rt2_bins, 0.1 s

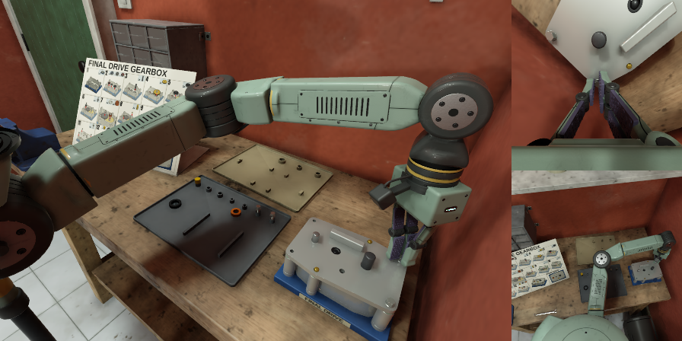R 773 -235 94, 3 -10 -99, 26 96 -8, 6. Base. Camera 410 -372 432, 40 74 -54, 89 -46 4

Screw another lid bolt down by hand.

0 128 128 128 128 128 128 254 128 128 128
